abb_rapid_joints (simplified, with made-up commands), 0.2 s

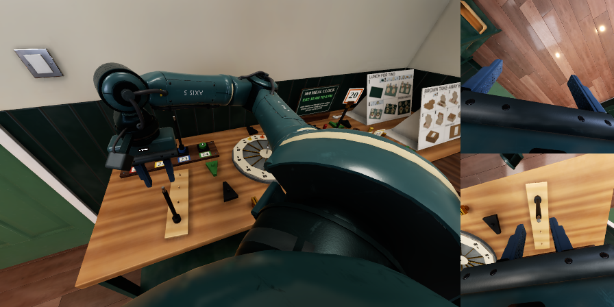R joints 93 47 -76 122 -80 102 -69, 362 -163 216, 1 1 -100, 56 83 1, 41. L joints -30 79 55 122 95 -116 32, 291 438 220, 0 0 -100, -12 99 0, 110. Torso joints 363. Base. Head -53 40. Camera 81 -68 501, 46 -61 -64, -80 -60 0
T_ROB_R: MoveAbsJ [93.2,47.4,-76.1,122.4,-79.5,102.0,-69.4], v10, fine, tool0;
T_ROB_R: g_MoveTo 40.5;
T_ROB_L: MoveAbsJ [-30.1,79.3,55.1,122.0,94.8,-115.6,32.4], v10, fine, tool0;
T_ROB_L: g_MoveTo 110.0;
Set_torso [363.5];
Set_base [0.0,0.0,0.0];
Set_head [-53.0,40.1];

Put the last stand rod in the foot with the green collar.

T_ROB_R: MoveAbsJ [91.5,47.6,-77.1,122.6,-81.7,100.7,-69.8], v80, fine, tool0;
T_ROB_R: g_MoveTo 28.5;
T_ROB_L: MoveAbsJ [-30.1,79.4,55.1,121.9,94.9,-115.6,32.4], v10, fine, tool0;
Set_base [0.1,0.2,0.0];
